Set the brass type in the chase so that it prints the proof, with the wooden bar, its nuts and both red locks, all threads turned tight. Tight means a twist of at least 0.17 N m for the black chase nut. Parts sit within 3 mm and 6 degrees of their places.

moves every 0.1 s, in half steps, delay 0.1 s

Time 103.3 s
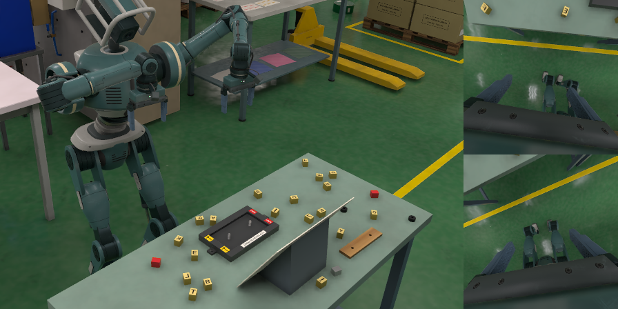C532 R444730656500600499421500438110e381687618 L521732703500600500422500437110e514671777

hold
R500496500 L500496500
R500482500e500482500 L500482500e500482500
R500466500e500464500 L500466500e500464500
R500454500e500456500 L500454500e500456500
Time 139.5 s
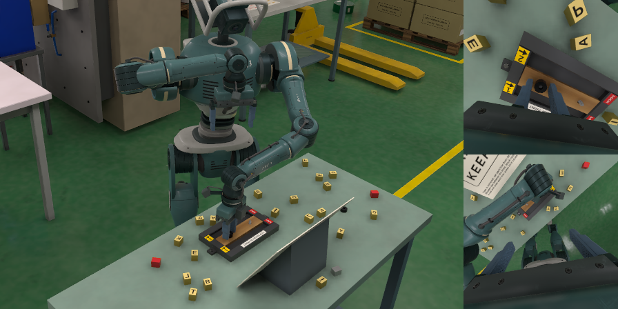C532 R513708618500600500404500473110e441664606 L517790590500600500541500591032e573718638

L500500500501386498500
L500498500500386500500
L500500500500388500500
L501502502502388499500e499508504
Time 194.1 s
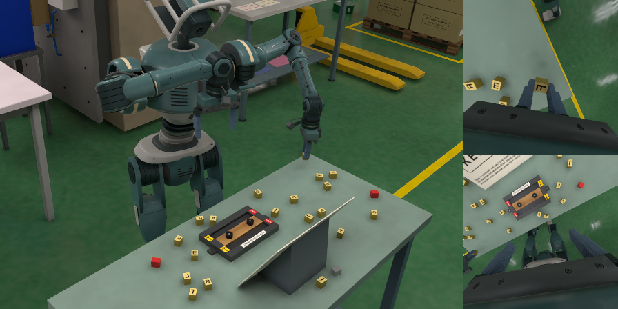C532 R501708608500600499414500449110e435665578 L590783710500600500490500600025e569691772

L443496394500484500500e575522423
L438498385498482501500
L436500385500482500500
L434502386501482502500
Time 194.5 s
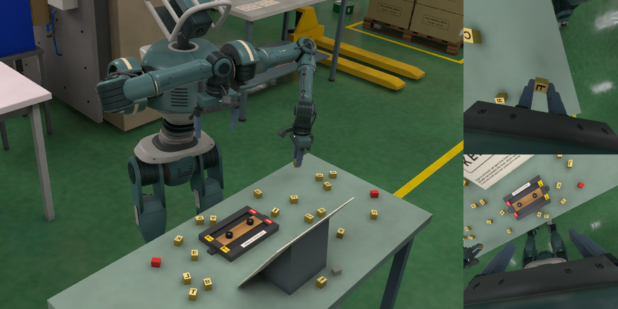C532 R502707608500600499414500449110e435665578 L579781688501600500479500598025e585694756

L436500384501480502500e564508345
L436498384500480500500e545506336
L436498384498482501500e524508343
L436498384498482501500e505512350
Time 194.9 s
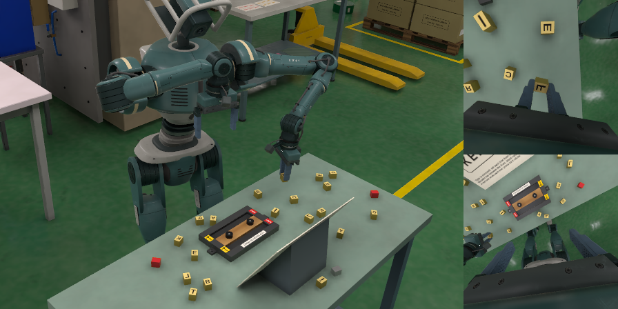C532 R502708608500600499414499449110e435665578 L565782662501600501465499594025e599696721

L436500385501480502500e488516355
L436500384501482502500e473516362
L436500384498482501500e461512370
L436498384498482501500
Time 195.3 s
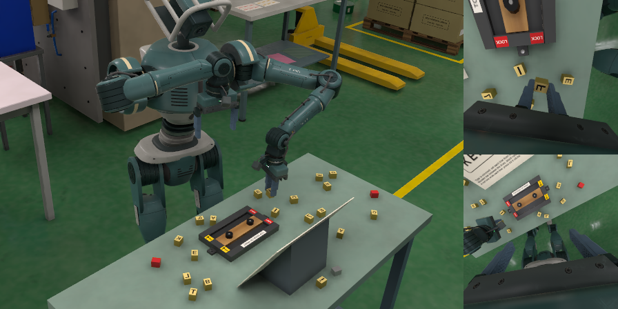C532 R502708608500600499414499449110e435665578 L551782636500600501452499588025e597700689

L438498383498482501500
L436498385500482500500
L436500385500482500500
L438500385498482501500
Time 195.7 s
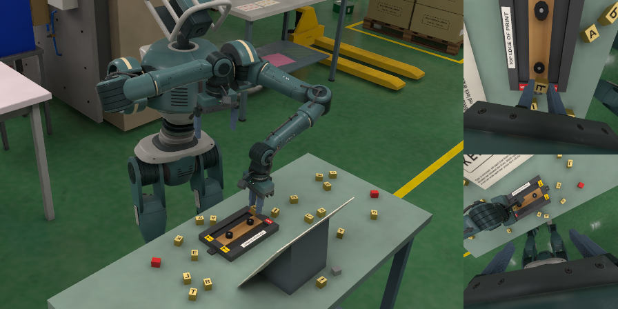C532 R502708608500600499414499449110e435665578 L536781611500600501440499580025e584703663

L442500390498484501500e411508420
L447500399498484499500
L460504422498488499500
L474512447498492501500
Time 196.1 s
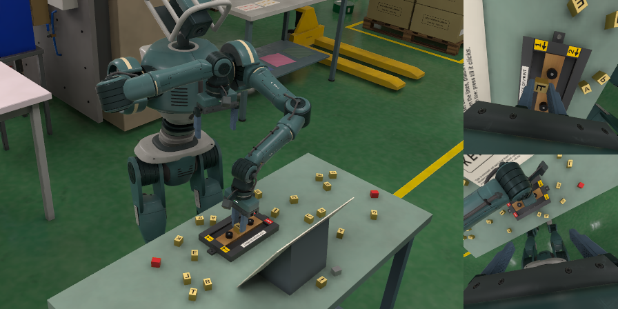C532 R502708608500600499414499449110e435665578 L523781586500600501430499571025e565706646

L489520472
L499524490
L504518499
L502510501
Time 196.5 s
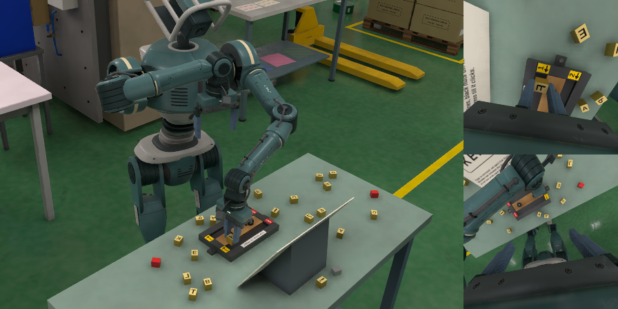C532 R502708608500600499414499449110e435665578 L519785579500600500427500569025e556710642

hold
L500500500
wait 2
L500500500
L499502498499500498500
L499506496
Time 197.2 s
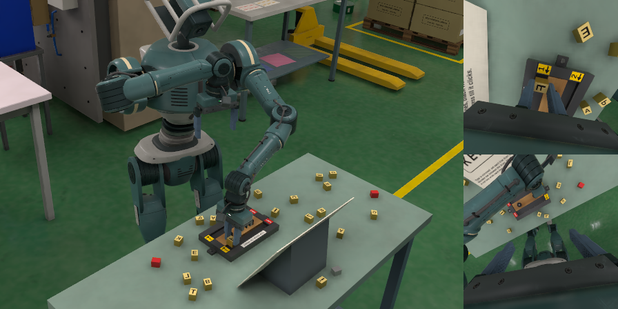C532 R501708608500600500414500449110e435665578 L519787579500600500428500569025e556710642

L499508498
L499508498
L498508499
L497510497
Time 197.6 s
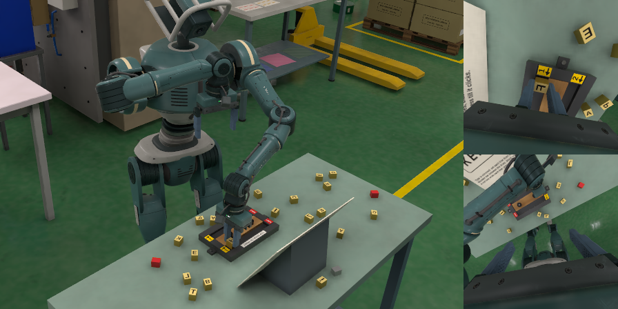C532 R501708608500600500414500449110e435665578 L519788579500600500428501569025e555711641

L497510497
L499508498
L499506498
L499504498
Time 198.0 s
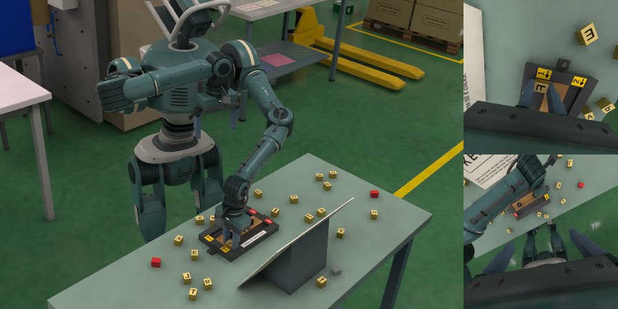C532 R502708608500600499414500449110e435665578 L518790578500600500428500569025e553713641

hold
hold
L500500500
hold
hold
